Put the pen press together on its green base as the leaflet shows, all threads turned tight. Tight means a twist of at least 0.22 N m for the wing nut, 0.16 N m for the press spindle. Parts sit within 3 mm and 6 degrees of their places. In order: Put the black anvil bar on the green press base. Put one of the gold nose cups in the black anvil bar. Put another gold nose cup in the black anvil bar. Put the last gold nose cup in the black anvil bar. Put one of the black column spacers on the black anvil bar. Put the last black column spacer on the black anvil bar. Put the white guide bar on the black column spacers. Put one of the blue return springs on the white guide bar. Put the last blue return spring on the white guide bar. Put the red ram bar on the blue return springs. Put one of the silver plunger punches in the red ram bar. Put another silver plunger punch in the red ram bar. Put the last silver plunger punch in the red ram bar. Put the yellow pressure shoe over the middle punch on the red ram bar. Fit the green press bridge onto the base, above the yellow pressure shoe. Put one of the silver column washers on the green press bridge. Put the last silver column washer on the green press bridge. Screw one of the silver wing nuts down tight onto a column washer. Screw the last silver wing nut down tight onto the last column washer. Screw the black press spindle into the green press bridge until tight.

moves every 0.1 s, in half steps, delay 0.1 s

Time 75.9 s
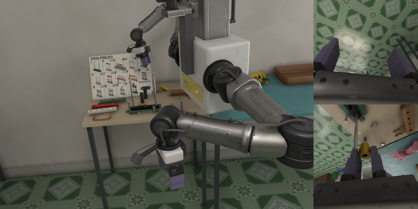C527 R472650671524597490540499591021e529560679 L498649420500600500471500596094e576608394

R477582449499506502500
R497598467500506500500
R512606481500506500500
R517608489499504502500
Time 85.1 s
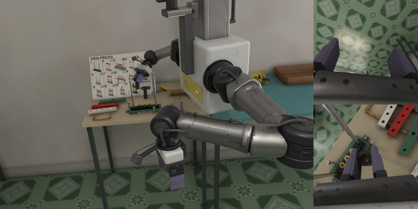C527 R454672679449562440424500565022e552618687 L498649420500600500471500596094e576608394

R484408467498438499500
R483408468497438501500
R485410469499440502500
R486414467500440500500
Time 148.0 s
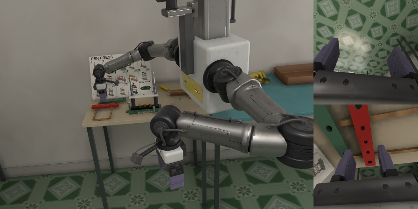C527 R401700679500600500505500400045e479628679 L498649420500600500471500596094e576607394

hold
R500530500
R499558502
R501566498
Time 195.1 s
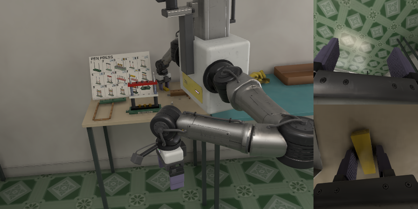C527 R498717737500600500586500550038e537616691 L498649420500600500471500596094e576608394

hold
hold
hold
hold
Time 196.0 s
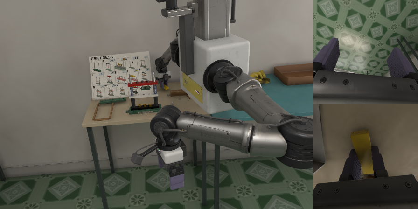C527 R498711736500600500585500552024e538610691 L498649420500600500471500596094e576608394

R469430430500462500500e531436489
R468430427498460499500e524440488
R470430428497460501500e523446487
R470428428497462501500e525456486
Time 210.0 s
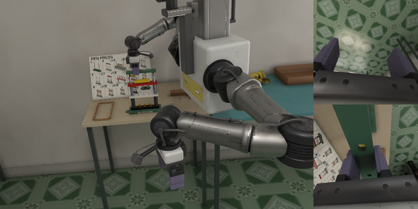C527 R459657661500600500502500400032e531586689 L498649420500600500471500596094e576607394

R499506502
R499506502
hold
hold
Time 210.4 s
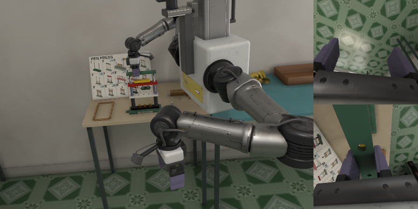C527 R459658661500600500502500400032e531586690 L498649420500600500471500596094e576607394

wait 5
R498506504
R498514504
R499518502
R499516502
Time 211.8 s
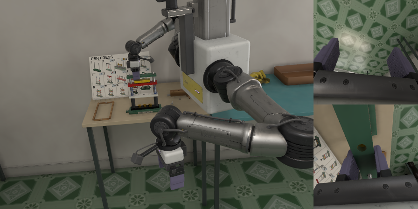C527 R459663661500600500502500400032e529587690 L498649420500600500471500596094e576607394

R499500502500500500509
hold
hold
R500496500
R500474500
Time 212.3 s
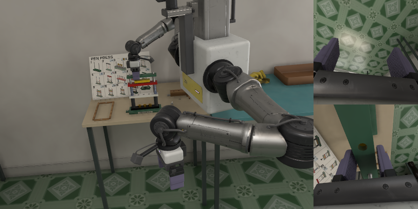C527 R458663661500600500502500400041e529587690 L498649420500600500471500596094e576607394

R500450500
R500434500
R500432500e520496497
R500446500
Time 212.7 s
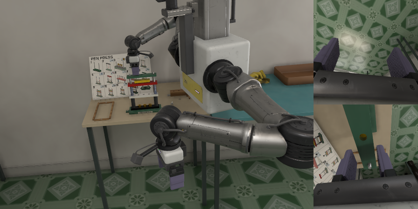C527 R459654661500600500502500400041e532585689 L498649420500600500471500596094e576607394

R500466500
R498484499
R498494499
hold
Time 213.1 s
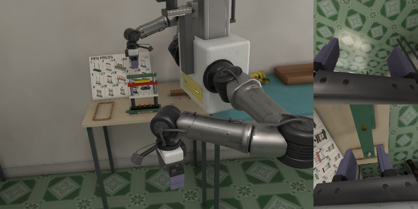C527 R458645661500600500502500400041e534585689 L498649420500600500471500596094e576607394

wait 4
R501502498
hold
hold
hold
B497501498
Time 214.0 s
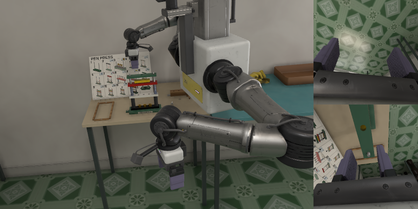C527 R459646661500600500502500400041e534585689 L498649420500600500471500596094e576607394

B488503492
B475507483
B462510473
B452512466
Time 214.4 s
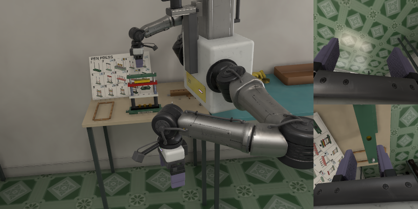C527 R473645665500600500498500400041e550585690 L502649423500600500475500597094e578607394

B444513461
B439513458
B437511457
B439508458
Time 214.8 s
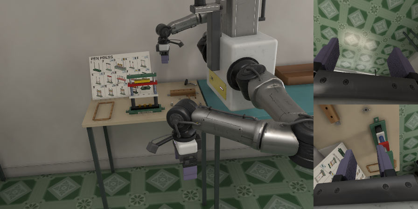C527 R514646675500600500486500401041e593585690 L514649431500600500487500599094e585607393

B444506461
R498498501 B453504467
B463502475
B476501484
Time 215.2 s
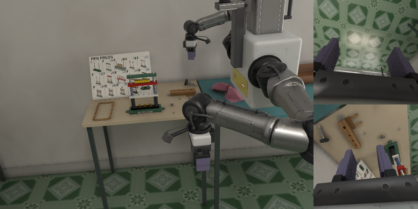C527 R549646682500600500476500403041e629585689 L524649439500600500497500600094e591607394

B490500492
hold
hold
hold
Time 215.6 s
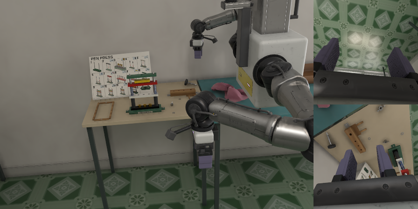C527 R552645683499600500475500403041e633585689 L524649440500600500498500600094e591607394

hold
hold
hold
hold
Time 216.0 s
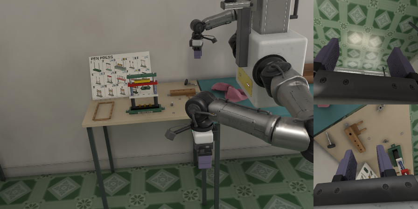C527 R553645683500600500475500403041e633585689 L524649440500600500498500600094e591607394

hold
E501499
E517489
E545470
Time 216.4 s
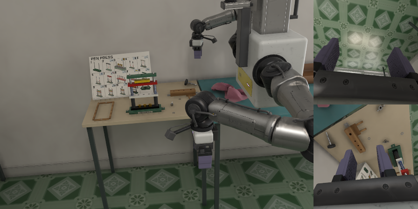C527 R553645683500600500475500403041e633585689 L524649440500600500498500600094e592607394

E577449
E597435
E597435
E575450
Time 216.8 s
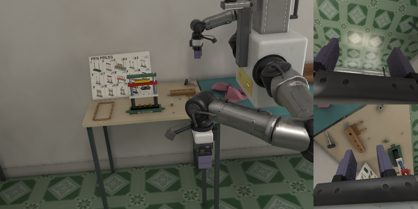C527 R553645683500600500475500403041e633585689 L524649440500600500498500600094e592607394

hold
hold
hold
hold
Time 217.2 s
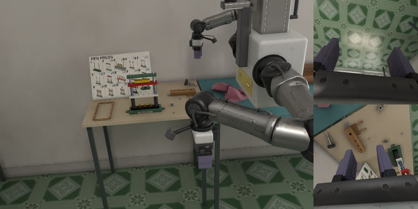C527 R553645683500600500475500403041e633585689 L524649440500600500498500600094e592607394

hold
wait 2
R483522485500492500485
R467548471500484500500
R453566459500478500500
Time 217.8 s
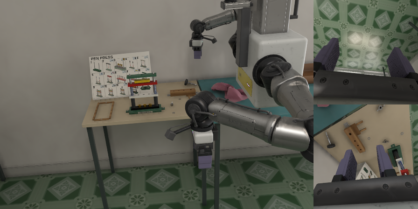C527 R551649681500600500478500402041e629586691 L524649440500600500498500600094e592607394

R449570455500476500500
R449572455500476500500
R449572455500476500500
R449574455500476500500
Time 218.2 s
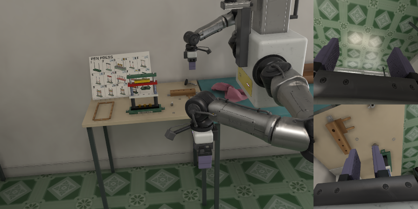C527 R540664672500600500495500400026e612594697 L524649440500600500498500600094e591607394

R447572454500474500500
R447572454500474500500
R449574455499476502500
R449574455500478503500
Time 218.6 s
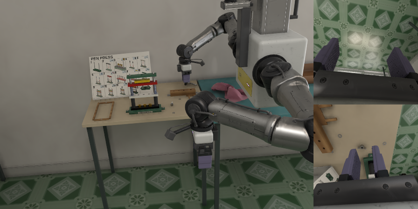C527 R529679662501600500514500401026e594606699 L524649440500600500498500600094e592607394

R451574456501480501500
R452578458500484500500
R455580460500490500500
R460576464
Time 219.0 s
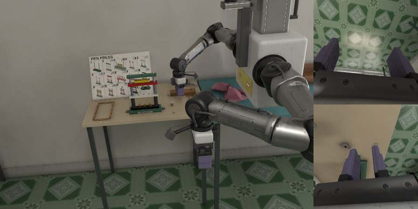C527 R518696653500600500527500404026e578620696 L524649440500600500498500600094e591607394

R464570468e445548478
R473556476
R481536486
R493518493
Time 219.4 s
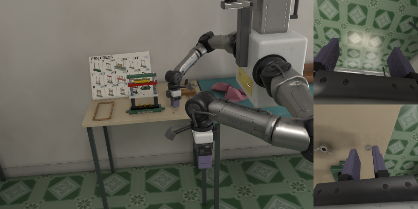C527 R511709647500600500528500404026e569629692 L524649440500600500498500600094e592607394

R498506499
hold
hold
R500502500
R500506500
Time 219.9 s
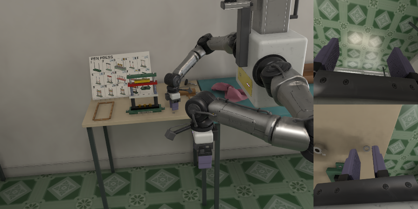C527 R511711647500600500528500404026e569629692 L524649440500600500498500600094e592607394

R500510500
R500510500
R500510500
R500510500
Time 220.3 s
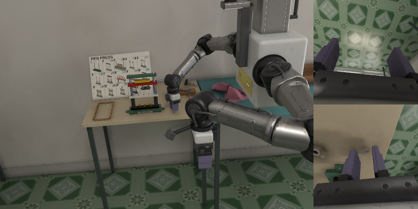C527 R511712646500600500528500404026e568630692 L524649440500600500498500600094e592607394

R500510500
R499508499
R499510499
R500510500
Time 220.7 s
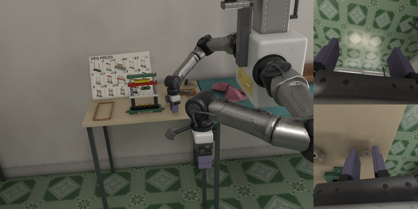C527 R511715646500600500528500404026e568631691 L524649440500600500498500600094e592607394

R500510500
R500510500
R500510500
R500508500
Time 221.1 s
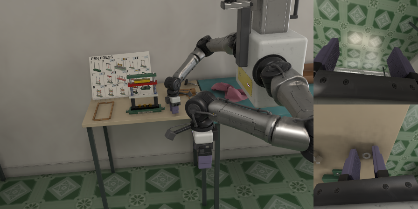C527 R511717646500600500528500404026e567632691 L524649440500600500498500600094e592607394

R500506500
R500504500
R500506500
R500500500
hold
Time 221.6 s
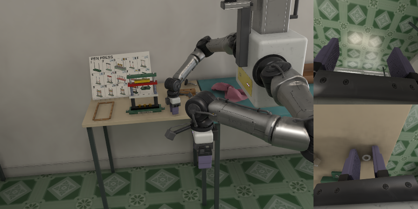C527 R511718646500600500528500404026e567633691 L524649440500600500498500600094e592607394

hold
hold
hold
hold
R500500500500500500474
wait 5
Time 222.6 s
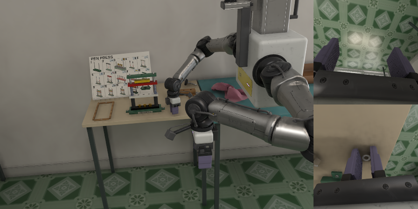C527 R511718646500600500528500404015e567633691 L524649440500600500498500600094e592607394

hold
hold
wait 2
R499468501500498500500
R499434501
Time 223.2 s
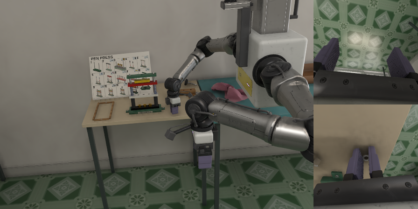C527 R511716646500600500528500404014e568632691 L524649440500600500498500600094e592607394

R496408502500496500500
R496398502500494500500
R494394500500494500500
R494396500500494500500
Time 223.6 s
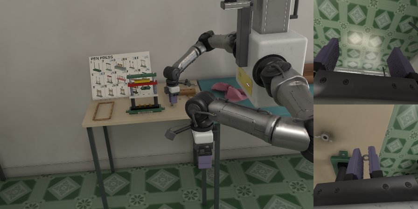C527 R510698647499600500531500405014e571625694 L524649440500600500498500600094e592607394

R494396500500494497500
R493396502500492497500
R486396504500492500500
R478398504500492500500
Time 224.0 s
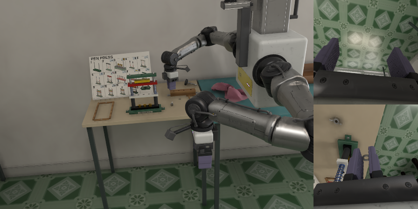C527 R508672647500600500537500407014e573617696 L524649440500600500498500600094e592607394

R462404509500492500500
R443416514500492500500
R423436518500492500500e444496482
R409454521500492500500
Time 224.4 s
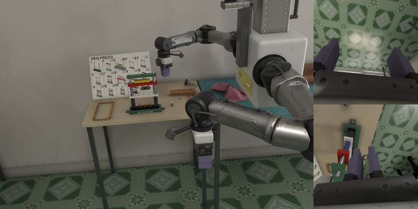C527 R497655650500600500542500409014e566615693 L524649440500600500498500600094e592607394

R402472523500492500500
R399484523500492500500
R398490525501494501500
R395492525502494501500
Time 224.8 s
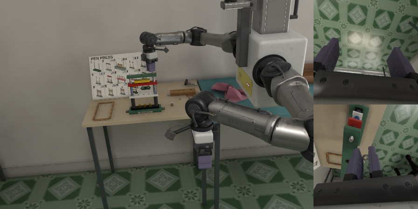C527 R479650654501600499547499412014e554617688 L524649440500600500498500600094e592607394

R395492525501494501500
R398494525502492501500
R411500523
R427508519501496501500
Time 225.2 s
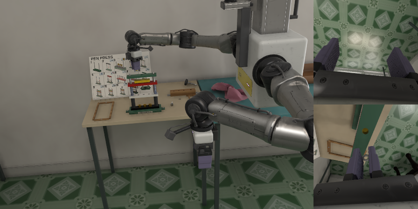C527 R455648660501600499551499414014e534616675 L524649440500600500498500600094e592607394

R458518511
R483526504
R499520501
hold
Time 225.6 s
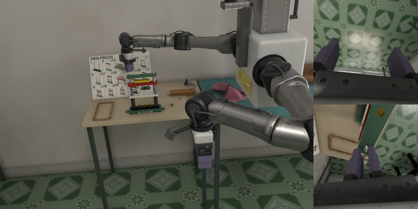C527 R450652661500600500552500415014e530617671 L524649440500600500498500600094e592607394

hold
hold
R500504500
R500508503
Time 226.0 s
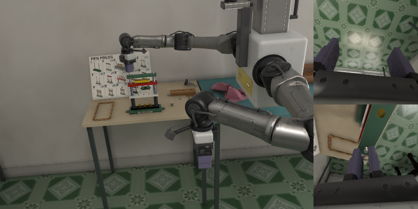C527 R450652661500600500552500415014e530617671 L524649440500600500498500600094e592607394

R500510503
R501510501
R501510501
R500510500
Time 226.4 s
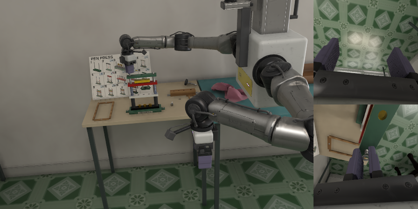C527 R450654662500600500552500415014e531618671 L524649440500600500498500600094e592607394

R500510500
R500510500
R500510500
R500512500
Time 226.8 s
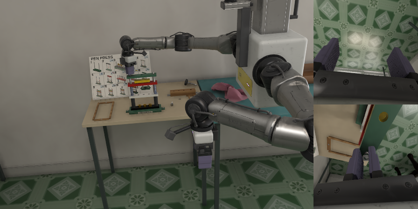C527 R450656662500600499552500415014e531619671 L524649440500600500498500600094e592607394

R500516500
R500498500
hold
hold
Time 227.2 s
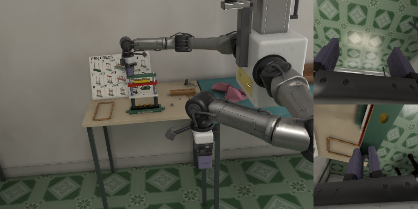C527 R450656661500600500552500415014e531619671 L524649440500600500498500600094e592607394

hold
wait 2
R499500501
R499502501
R500504500
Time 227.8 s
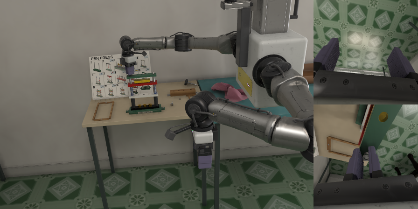C527 R450656662500600500552500415014e531619671 L524649440500600500498500600094e592607394

R500506500
R499506501
R499506502
R499506502
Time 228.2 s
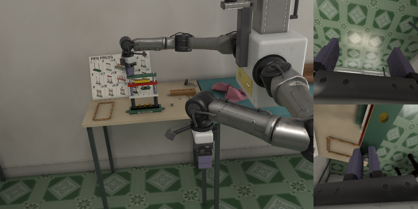C527 R450657661500600500552500415014e531619671 L524649440500600500498500600094e592607394

R499506501
hold
hold
hold
